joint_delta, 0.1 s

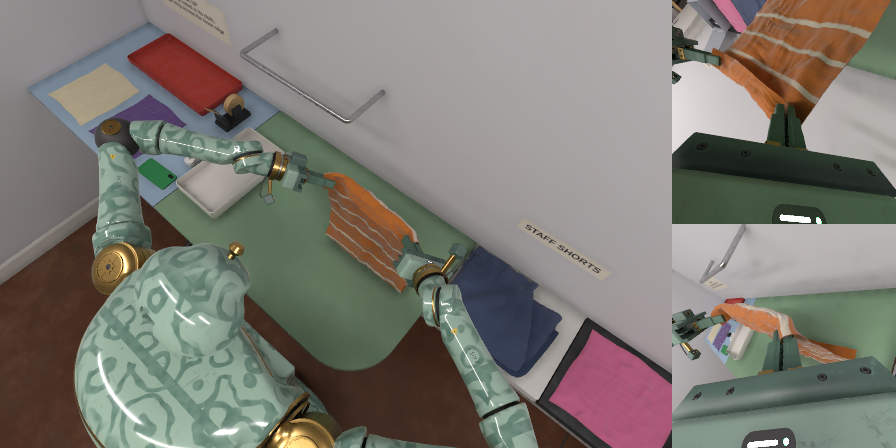R joints 114 62 -108 123 -115 23 49, 526 -130 309, 57 69 -44, 53 -72 -45, 2. L joints 118 58 -113 120 -110 18 48, 533 115 317, 55 -72 -42, 57 69 -44, 2. Torso joints 318. Base. Camera 88 -285 1129, 39 33 -86, 64 -77 -1

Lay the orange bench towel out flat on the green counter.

R471520503537458510531498 L466523510539445514542498
